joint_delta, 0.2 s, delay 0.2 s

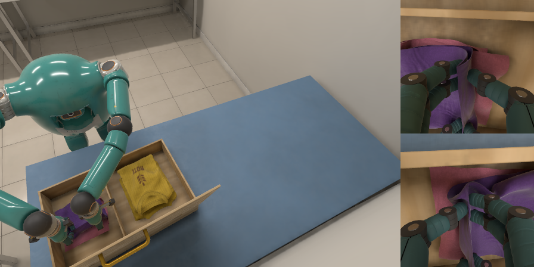R joints 119 47 -95 64 -69 82 36, 613 -145 53, -10 2 -99, -99 -6 10, 0, tips 0 -8 143, 12 9 145, -12 8 145. L joints 119 19 -82 39 103 -89 -134, 610 -35 53, -10 -6 -99, 99 2 -10, 0, tips 0 8 143, 12 -9 145, -12 -9 145. Torso joints 387. Base. Camera 997 162 1030, -49 31 -82, 47 88 5

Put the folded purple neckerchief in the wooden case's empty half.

R503509500515488483508520t500488503i500510501m500508502 L510514474526512526510516t500509502i500493501m500493501
